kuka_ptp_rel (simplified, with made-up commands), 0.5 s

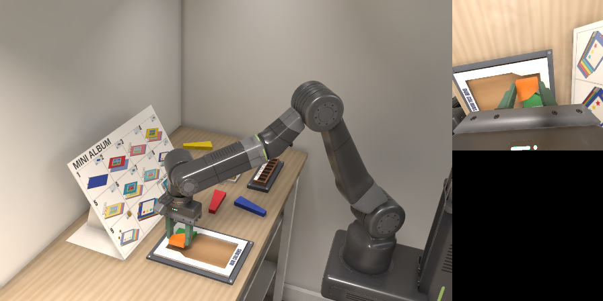R joints -37 41 68 1 69 132, 558 294 49, 1 2 -100, 100 -9 1, 45. Torso joints 306. Base. Camera 111 1247 906, 28 -83 -48, -94 -35 5

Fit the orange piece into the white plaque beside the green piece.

PTP_REL {A1 -0.60, A2 1.66, A3 0.66, A4 -1.68, A5 -1.10, A6 1.76}
GRIP(35.8)
